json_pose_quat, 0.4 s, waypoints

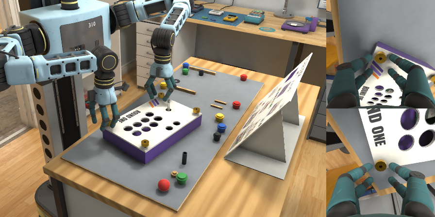R 388 -163 86, -2 -8 -100, 97 -22 0, 35, tips 18 -25 131, 19 26 131, -19 25 131, -19 -25 131. L 409 106 85, 3 -8 -100, 93 38 0, 35, tips 19 26 131, 19 -25 131, -19 -26 131, -19 25 131. Base. Camera 1082 -743 679, -52 68 -52, 78 63 3
{"right": {"position": [0.388, -0.163, 0.086], "rotation": [0.024, 0.781, 0.623, -0.033], "gripper": 0.035, "thumb": [0.018, -0.025, 0.131], "index": [0.019, 0.026, 0.131], "middle": [-0.019, 0.025, 0.131], "ring": [-0.019, -0.025, 0.131]}, "left": {"position": [0.409, 0.106, 0.085], "rotation": [0.036, 0.558, 0.829, -0.027], "gripper": 0.035, "thumb": [0.019, 0.026, 0.131], "index": [0.019, -0.025, 0.131], "middle": [-0.019, -0.026, 0.131], "ring": [-0.019, 0.025, 0.131]}, "base": [0.000, 0.000, 0.000]}

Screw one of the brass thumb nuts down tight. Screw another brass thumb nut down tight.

{"right": {"position": [0.406, -0.158, 0.086], "rotation": [0.039, 0.372, 0.927, -0.017], "gripper": 0.033, "thumb": [0.018, -0.023, 0.131], "index": [0.019, 0.023, 0.131], "middle": [-0.019, 0.022, 0.131], "ring": [-0.019, -0.022, 0.131]}, "left": {"position": [0.420, 0.120, 0.085], "rotation": [0.043, 0.077, 0.996, -0.006], "gripper": 0.034, "thumb": [0.019, 0.023, 0.131], "index": [0.019, -0.023, 0.131], "middle": [-0.019, -0.023, 0.131], "ring": [-0.019, 0.022, 0.131]}}
